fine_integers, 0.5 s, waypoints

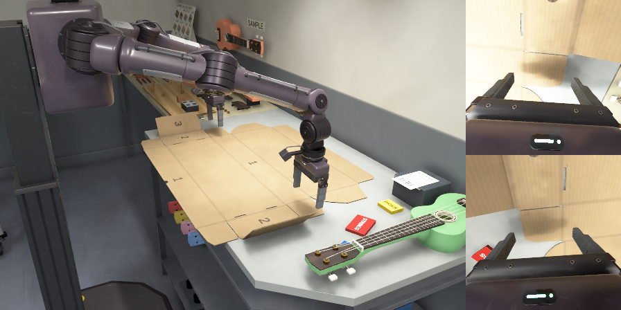R 615 -361 56, -1 7 -100, 0 100 7, 110. L 612 358 56, 0 -7 -100, 0 100 -7, 110. Base. Camera -23 -1274 683, 37 83 -41, 91 -41 -2
61543,-36131,5563,59,-31335,-1169,11000,61236,35784,5564,-30,-31368,1119,11000,0,0,0

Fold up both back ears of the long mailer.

61254,-36074,5525,23,-31355,-1151,11000,60980,35693,5498,2,-31389,1100,11000,-6,-1,0
